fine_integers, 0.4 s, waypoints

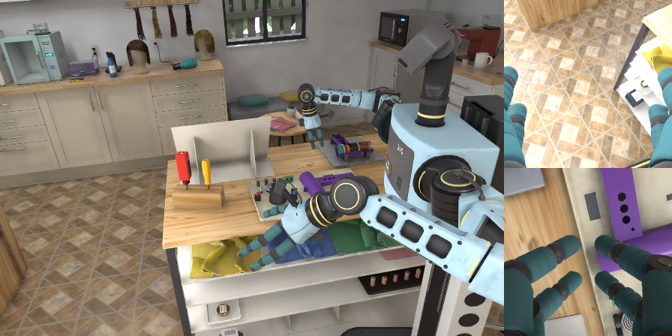R 267 -542 159, -21 0 -98, 0 100 0, 11, tips 19 -14 131, 19 13 131, -19 14 131, -19 -14 131. L 463 277 316, 75 -25 -61, -32 -95 0, 112, tips 19 66 131, 19 -66 131, -19 -66 131, -19 66 131. Base. Camera 423 879 793, 8 -88 -46, -100 -5 -6
26695,-54151,15900,23,-29292,27,1119,1859,-1395,13102,1857,1344,13069,-1857,1407,13100,-1857,-1368,13106,46302,27652,31558,26606,-4312,13153,11170,1857,6603,13108,1857,-6610,13104,-1857,-6611,13103,-1857,6607,13105,0,0,0

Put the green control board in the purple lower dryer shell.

26686,-54181,15884,23,-29300,25,1169,1859,-1427,13126,1857,1381,13081,-1857,1359,13145,-1857,-1405,13118,46294,27616,31570,26599,-4310,13161,11170,1857,6611,13104,1857,-6612,13102,-1857,-6611,13102,-1857,6615,13100,-341,-688,518
